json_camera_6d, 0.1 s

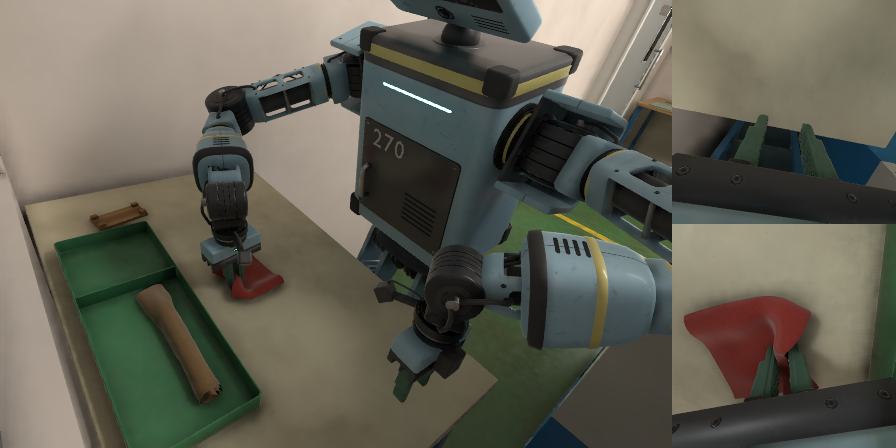R -221 122 847, -9 80 60, -73 36 -58, 12. L 114 241 584, -15 82 55, 77 -25 58, 38. Base. Camera 1465, 15 -82 -55
{"right": {"position": [-0.221, 0.122, 0.847], "rotation": [0.682, 0.486, -0.547, -0.727, 0.361, -0.585], "gripper": 0.012}, "left": {"position": [0.114, 0.241, 0.584], "rotation": [-0.615, -0.514, 0.598, 0.774, -0.246, 0.584], "gripper": 0.038}, "base": [0.000, 0.000, 0.000]}

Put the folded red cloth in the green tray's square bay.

{"right": {"position": [-0.219, 0.120, 0.848], "rotation": [0.681, 0.492, -0.543, -0.727, 0.365, -0.581], "gripper": 0.006}, "left": {"position": [0.114, 0.241, 0.584], "rotation": [-0.615, -0.514, 0.598, 0.774, -0.246, 0.584], "gripper": 0.038}, "base": [0.000, 0.000, 0.000]}
